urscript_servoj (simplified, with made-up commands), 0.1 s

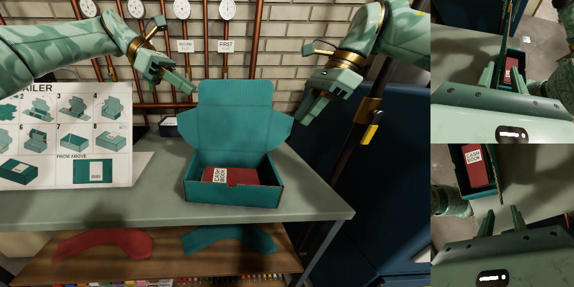R joints 141 26 -95 48 -99 127 -105, 670 -191 1035, 0 40 -91, 100 1 0, 35. L joints 147 23 -115 43 -41 105 -100, 676 110 1104, -2 -82 -57, -100 1 2, 35. Torso joints 101. Base. Head 5 28. Camera 280 8 1155, 88 8 -47, 9 -100 0
right: servoj([2.4524, 0.4623, -1.6500, 0.8422, -1.7266, 2.2126, -1.8393])
right: rq_move(174)
left: servoj([2.5589, 0.3935, -2.0146, 0.7437, -0.7170, 1.8276, -1.7437])
left: rq_move(173)
set_torso([0.101])
set_base([0.000, 0.000, 0.0000])
set_head([0.0858, 0.4893])

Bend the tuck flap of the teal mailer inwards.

right: servoj([2.4295, 0.4322, -1.6256, 0.8608, -1.7168, 2.1764, -1.7721])
left: servoj([2.5533, 0.3583, -1.9950, 0.7477, -0.7031, 1.7802, -1.6966])
set_base([0.000, 0.000, 0.0003])
